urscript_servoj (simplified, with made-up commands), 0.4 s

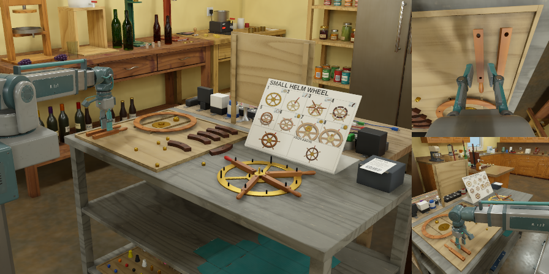R joints -23 84 46 46 0 -84 23, 557 210 51, 0 -1 -100, 0 100 -1, 30. Torso joints 606. Camera -557 -1486 703, 67 66 -33, 70 -72 0
servoj([-0.3961, 1.4664, 0.046, 0.046, -0.0060, -1.4663, 0.3998])
rq_move(175)
set_torso([0.606])

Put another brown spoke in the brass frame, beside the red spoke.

servoj([-0.3945, 1.4509, 0.046, 0.046, -0.0049, -1.4507, 0.3997])
